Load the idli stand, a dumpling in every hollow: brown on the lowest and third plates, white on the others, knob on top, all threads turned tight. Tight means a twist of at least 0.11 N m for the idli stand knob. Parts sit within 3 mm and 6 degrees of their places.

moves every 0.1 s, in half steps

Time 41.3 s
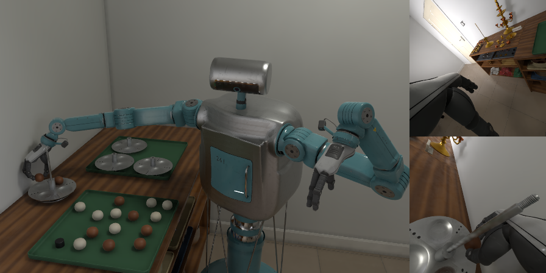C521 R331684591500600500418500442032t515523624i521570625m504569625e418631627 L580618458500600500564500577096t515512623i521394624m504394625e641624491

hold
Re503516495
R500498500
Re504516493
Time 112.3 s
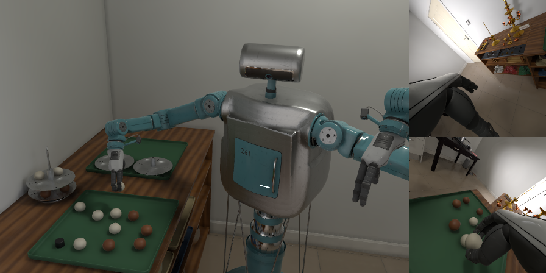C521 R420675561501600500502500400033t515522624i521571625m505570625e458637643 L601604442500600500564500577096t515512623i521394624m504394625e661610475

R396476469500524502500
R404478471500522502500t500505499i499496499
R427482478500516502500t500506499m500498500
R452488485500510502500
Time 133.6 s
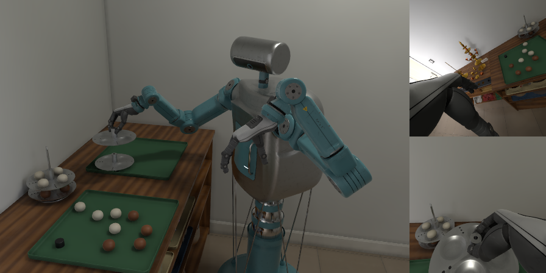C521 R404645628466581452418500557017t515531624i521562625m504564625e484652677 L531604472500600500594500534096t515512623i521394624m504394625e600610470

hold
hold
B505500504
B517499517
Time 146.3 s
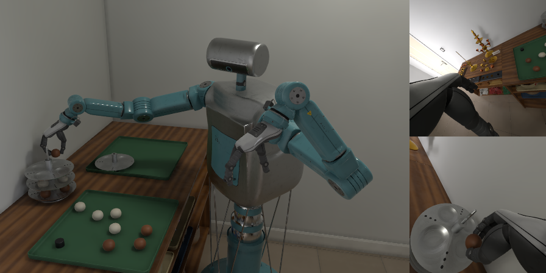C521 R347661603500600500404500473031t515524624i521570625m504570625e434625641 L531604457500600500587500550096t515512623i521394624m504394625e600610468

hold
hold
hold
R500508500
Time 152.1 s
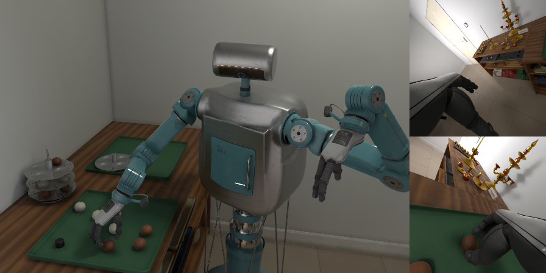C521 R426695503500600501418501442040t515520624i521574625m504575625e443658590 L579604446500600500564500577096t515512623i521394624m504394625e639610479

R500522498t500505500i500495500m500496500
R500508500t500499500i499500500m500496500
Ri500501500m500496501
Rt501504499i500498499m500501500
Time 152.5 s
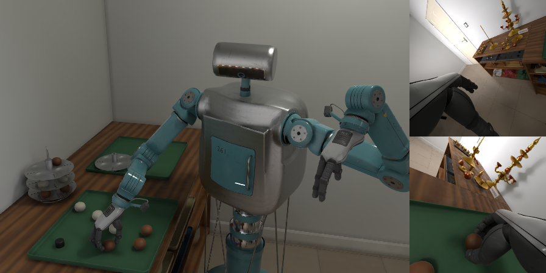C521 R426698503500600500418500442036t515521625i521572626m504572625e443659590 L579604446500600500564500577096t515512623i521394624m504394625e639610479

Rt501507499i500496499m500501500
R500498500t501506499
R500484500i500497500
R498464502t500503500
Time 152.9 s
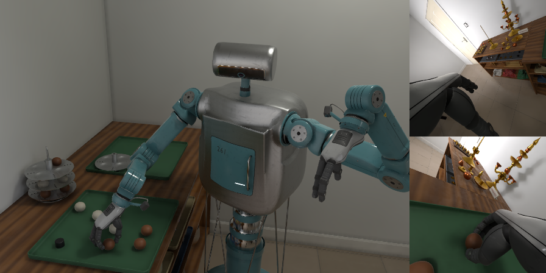C521 R426696503500600500418500442034t515523624i521572625m504572625e443659590 L579604446500600500564500577096t515512623i521394624m504394625e639610479

R487438512
R474418525m501499500e466470513
R454420543500498500500e458464532
R436432560t500504499i500496499e458466550
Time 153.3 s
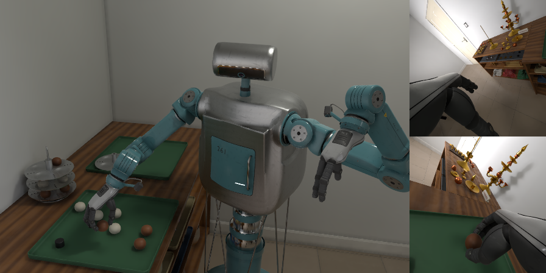C521 R419680510500600500419500442034t515523625i521571625m504572625e437653593 L579604446500600500564500577096t515512623i521394624m504394625e639610479

R425446570500498500500e462468563
R423454573500498500500e465468568
R421458573e471466569
R420460575500498500500t501505500m500499500
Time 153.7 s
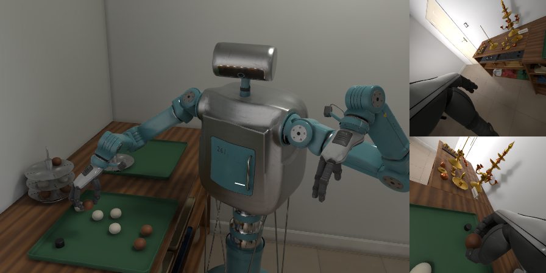C521 R403671525500600500420500440033t515523624i521571625m505572625e430647607 L579604446500600500564500577096t515512623i521394624m504394625e639610479

R420460575
R420462575502498500500
R418462574t500505499i499496500m500498500
R418460574500498500500t500506499
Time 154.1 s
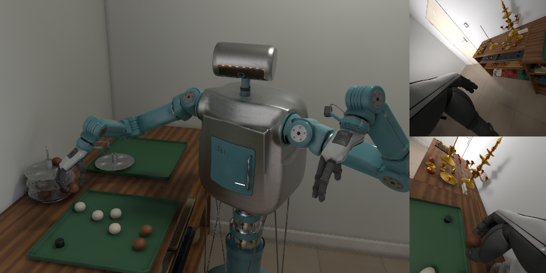C521 R386663541500600500421500439032t515524625i521571625m505571626e426639620 L579604446500600500564500577096t515512623i521394624m504394625e639610479

R420460575
R420460575500498500500
R420462575
R420460575500498500500
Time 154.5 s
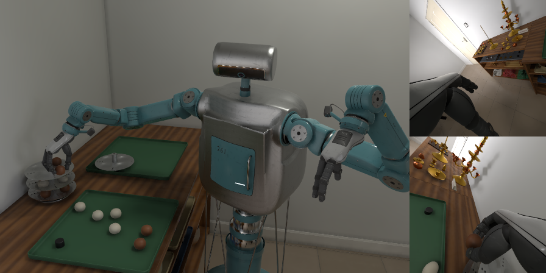C521 R369654557500600500421500438031t515524625i521570626m505571626e425631629 L579604446500600500564500577096t515512623i521394624m504394625e639610479

R420460575
R420460575500498502500
R420462575
R420462575502498500500
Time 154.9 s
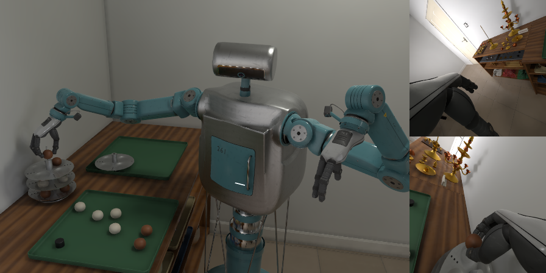C521 R352646573500600500422500437031t515524625i521570626m505571626e423624630 L579604446500600500564500577096t515512623i521394624m504394625e639610479

R418462574502498500500
R421470573
R431496565502498502500
R439524556
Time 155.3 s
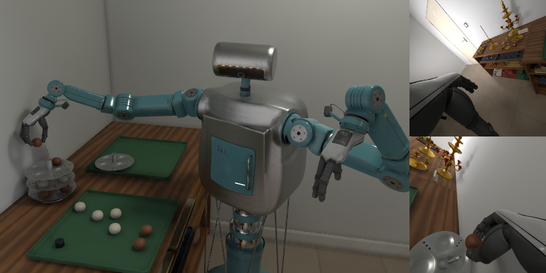C521 R337642587500600499424500436031t515524625i521570626m505571626e420616622 L579604446500600500564500577096t515512623i521394624m504394625e639610479

R454554541
R474582523502500500500
R490586510
R495566503
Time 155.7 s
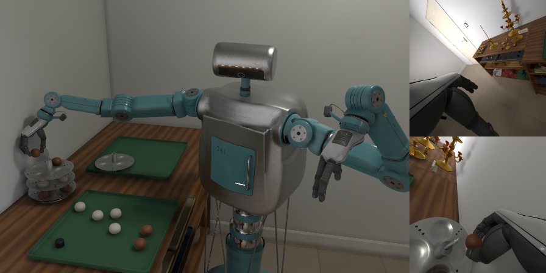C521 R332656592500600500424500435031t515524625i521570626m505571626e419615617 L579604446500600500564500577096t515512623i521394624m504394625e639610479

R498538500
hold
hold
R500500500
hold
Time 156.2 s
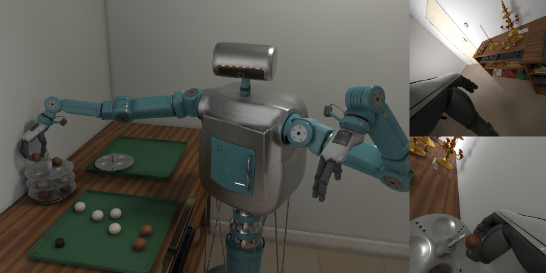C521 R332661592500600500424500436031t515524625i521570626m505571626e419617617 L579604446500600500564500577096t515512623i521394624m504394625e639610479

hold
R500508500
R500518500
R500534500
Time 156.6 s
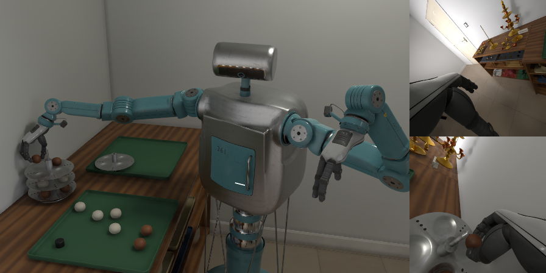C521 R332664592500600500423500436031t515524625i521570626m505571626e419618616 L579604446500600500564500577096t515512623i521394624m504394625e639610479

R500542500
R500540500
R500528500t500503499m500499499
R500512500500498500500t500501500i500499500m500499500
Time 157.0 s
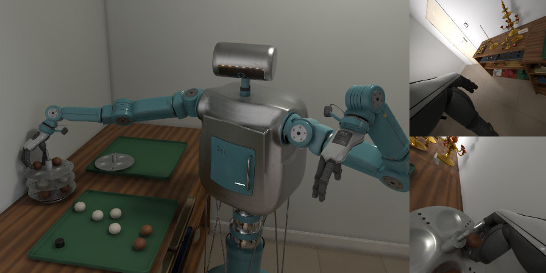C521 R332671592500600500424500435031t515524624i521570626m505571625e419619615 L579604446500600500564500577096t515512623i521394624m504394625e639610479

R500504500t500499500i500501500m500501500
R500500500t500499500i500502500m500502500
R500498500t500498500i500502500m500503500
R500486500t500498500i500503500m500503500
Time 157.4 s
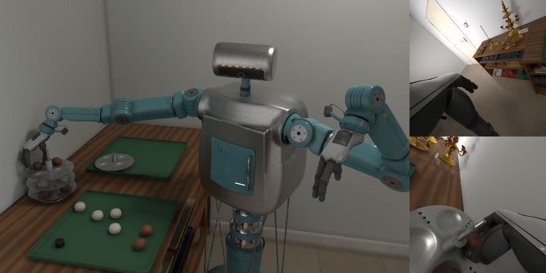C521 R332671592500600500424500435035t514522625i521572626m504573625e419618614 L579604446500600500564500577096t515512623i521394624m504394625e639610479

R501468504t500494500i500505500m500506500
R505446524500496500500i500505500m500504500
R510434547500490500500
R518448576498484500500t501498500i500501500
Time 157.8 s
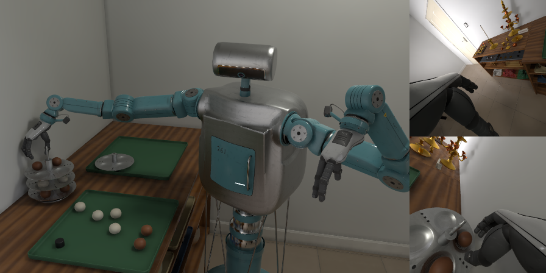C521 R333659598500600500427500431045t514517625i521577626m504577626e419617619 L579604446500600500564500577096t515512623i521394624m504394625e639610479

R526474596498478500500
R543496595500470500500
R557506576500466500500
R559508538500472500500e535524585
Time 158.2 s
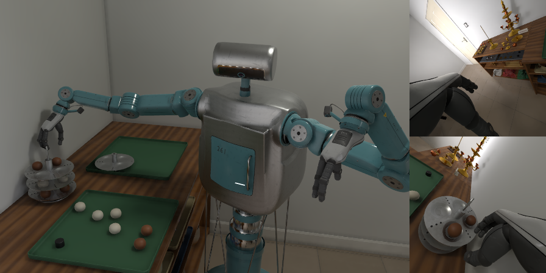C521 R342658616499600500443499418045t515517625i521577626m504577626e423618634 L579604446500600500564500577096t515512623i521394624m504394625e639610479

R556508504500478498500
R555512483500480498500
R557514476498480498500e530530541
R570518460498478498500e532550532
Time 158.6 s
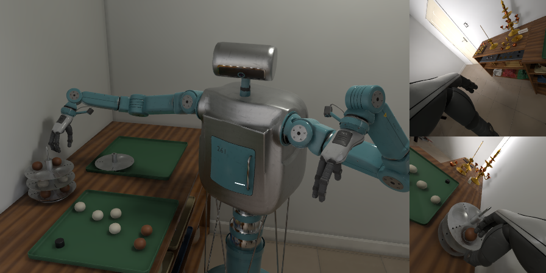C521 R354660612500600500456500410045t515517625i521577626m504577626e430622647 L579604446500600500564500577096t515512623i521394624m504394625e639610479

R581524446500476498500
R588524435500474500500
R587524429500476500500
R586524427498476498500
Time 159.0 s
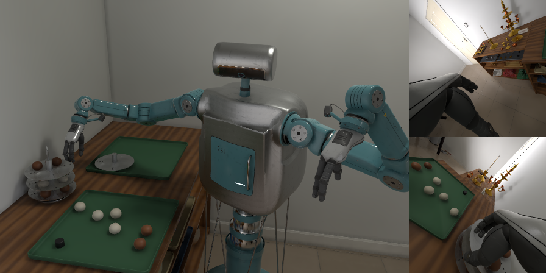C521 R372665598499600500473500404045t515517625i521577626m504577626e437634651 L579604446500600500564500577096t515512623i521394624m504394625e639610479

R584524426498476498500
R584522426498476498500
R584522426500476498500
R584524426500476498500
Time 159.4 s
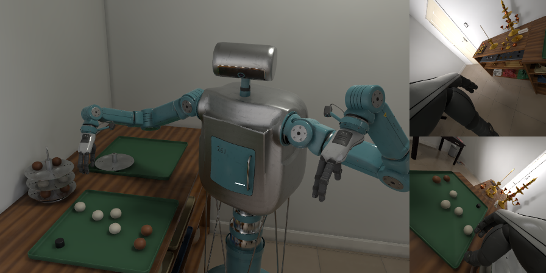C521 R390670583500600501490501401045t515517625i521577626m504577626e441640651 L579604446500600500564500577096t515512623i521394624m504394625e639610479

R584524426498476500500
R584522426498476500500
R584520426498476500500
R583522428498474498500
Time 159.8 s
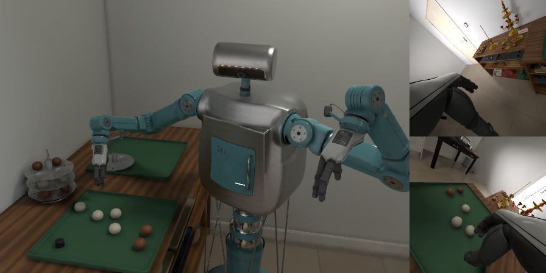C521 R405674569499600500505500400045t515517625i521577626m504577626e441644648 L579604446500600500564500577096t515512623i521394624m504394625e639610479

R583522428498474498500
R584522426500476500500
R584522426500476500500
R586522427498476500500
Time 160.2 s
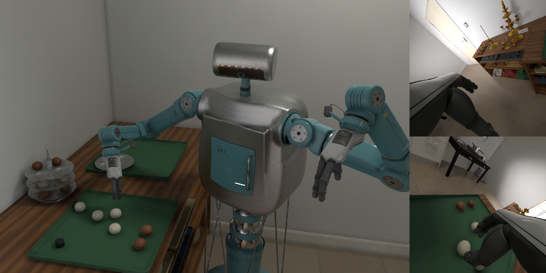C521 R425679552500600501525501403045t515517625i521577626m504577626e439649640 L579604446500600500564500577096t515512623i521394624m504394625e639610479

R585520429498476500500
R583520428498476500500
R583522428498476498500
R581522430500478498500
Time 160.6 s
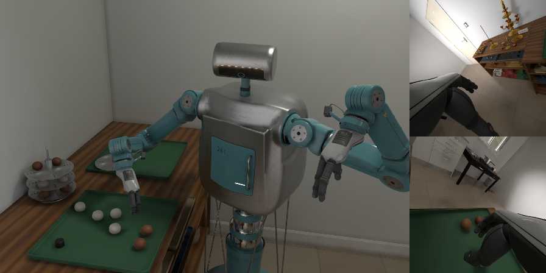C521 R440683538500600500540500408045t515517625i521577626m504577626e440656626 L579604446500600500564500577096t515512623i521394624m504394625e639610479

R573518436500480500500e516534428
R553512452498484500500
R535508471498490500500
R515506487500496500500
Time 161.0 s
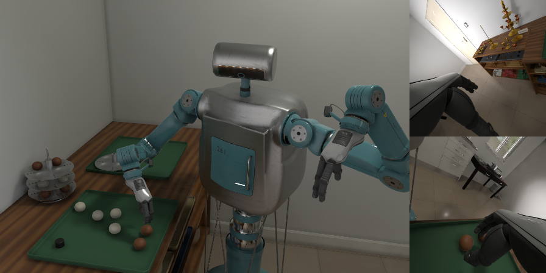C521 R453686528500600500550500414045t515517625i521577626m504577626e442661614 L579604446500600500564500577096t515512623i521394624m504394625e639610479

R505502497
hold
hold
R500502500
R501508494
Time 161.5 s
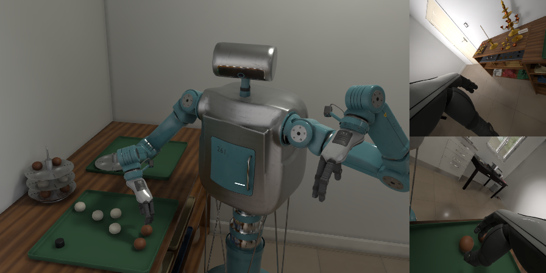C521 R453687528500600500550500414045t515517625i521577626m504577626e442661614 L579604446500600500564500577096t515512623i521394624m504394625e639610479

R504520491
R507536487
R507550487t500504500i500496500m500497500
R504546493t500506500i500494500m500495500
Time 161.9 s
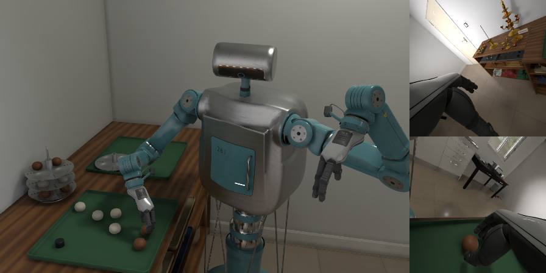C521 R454695525500600500550500414042t515518625i521575626m504576626e445663613 L579604446500600500564500577096t515512623i521394624m504394625e639610479

R500532498i500494500m500495500
R500516500t500505500i500494500m500495500
Rt500500499i500499500m500495500
Rt500502499i500497499m500499499
Rt500506499i500495499m500499499
Ri500496499m500500499
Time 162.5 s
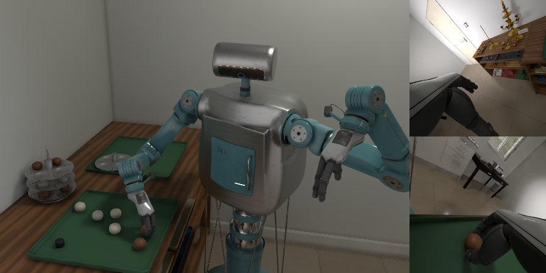C521 R454698525500600500550500414035t515521624i521571626m504571625e446664613 L579604446500600500564500577096t515512623i521394624m504394625e639610479

R500498500t500505500
R500484500
R498466502
R483440511498502500500
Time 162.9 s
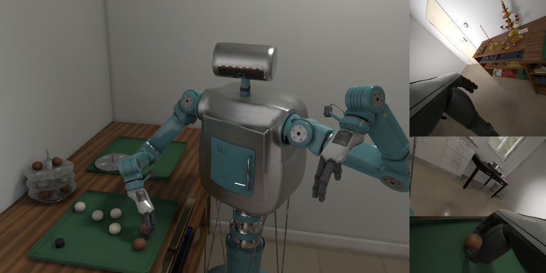C521 R454694525500600500550500414034t515522625i521571625m504571625e445663613 L579604446500600500564500577096t515512623i521394624m504394625e639610479

R467424521500506500500
R440430538500510500500
R421446550500514498500e474468543
R411462558500516498500t501505499i500496499m500498500
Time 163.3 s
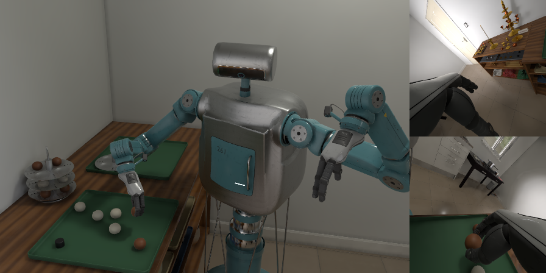C521 R443680532500600499544499410033t515522625i521571625m504571625e439657619 L579604446500600500564500577096t515512623i521394624m504394625e639610479

R407472561500518500500
R403478561502518500500
R403480561502518500500
R405480561500518500500t500505499
